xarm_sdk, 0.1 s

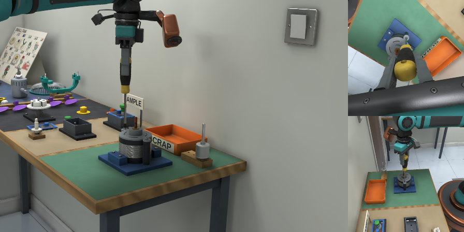R 682 -55 252, 0 0 -100, 85 52 0, 32. Camera -278 -803 442, 83 51 -25, 53 -85 4
arm.set_servo_cartesian([682.4, -54.6, 252.4, -179.9, -0.1, 121.6])
arm.set_gripper_position(244)

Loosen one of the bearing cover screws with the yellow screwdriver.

arm.set_servo_cartesian([683.9, -54.9, 250.2, -179.9, -0.2, 157.6])
arm.set_gripper_position(174)
